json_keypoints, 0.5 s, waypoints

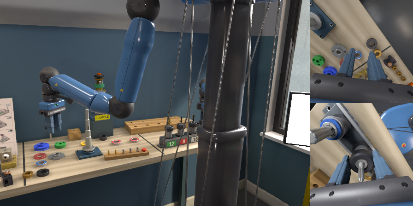R 329 -332 104, -1 0 -100, -86 51 1, 49. L 351 490 190, 0 -1 -100, -59 81 0, 30. Base. Camera -703 635 548, 83 -50 -24, -51 -86 2
{"right": {"points": [330.1, -332.3, 223.6, 359.0, -350.0, 103.4, 299.5, -314.6, 103.8]}, "left": {"points": [350.8, 490.6, 310.2, 335.9, 510.3, 190.0, 365.6, 469.7, 190.3]}, "base": [0.0, 0.0, 0.000]}

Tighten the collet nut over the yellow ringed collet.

{"right": {"points": [332.7, -332.7, 223.3, 330.0, -361.8, 103.2, 333.8, -302.6, 103.4]}, "left": {"points": [351.7, 490.8, 309.7, 336.7, 510.4, 189.6, 366.5, 469.8, 189.9]}}
